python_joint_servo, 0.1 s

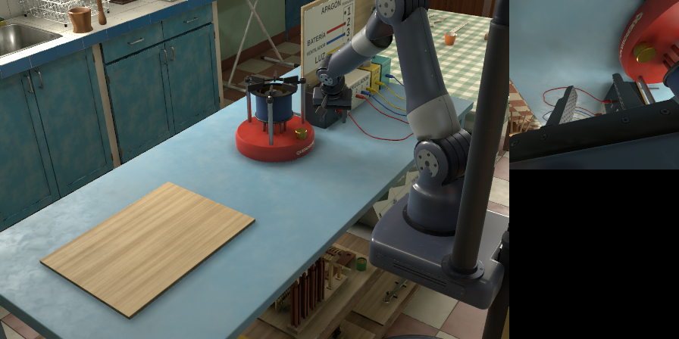R joints 21 34 96 -35 35 70, 495 -240 154, 20 -42 -88, 90 43 0, 56. Torso joints 535. Base. Camera -326 1210 970, 53 -68 -51, -80 -60 -4
arm.servo_j([0.358, 0.587, 1.678, -0.610, 0.602, 1.229])
arm.gripper.move(0.056)
torso.move(0.535)
base.move(0.000, 0.000, 0.000)

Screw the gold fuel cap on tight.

finish()
